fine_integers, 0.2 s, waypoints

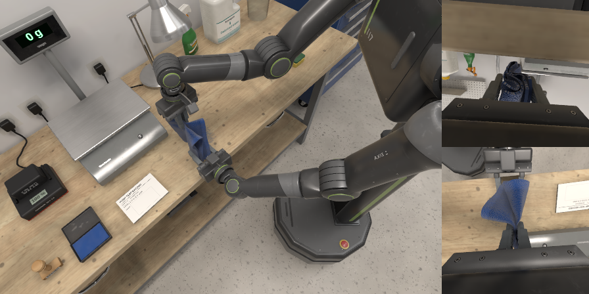R 624 -10 1087, 2 2 -100, 70 71 3, 8. L 596 6 953, 66 -74 -12, 74 67 0, 48. Camera 444 473 1743, 8 -51 -85, -100 -2 -8
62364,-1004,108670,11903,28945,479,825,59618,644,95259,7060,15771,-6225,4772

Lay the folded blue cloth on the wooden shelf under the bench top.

62379,-1008,108712,11839,28981,426,432,59583,620,95361,7048,15802,-6243,4177
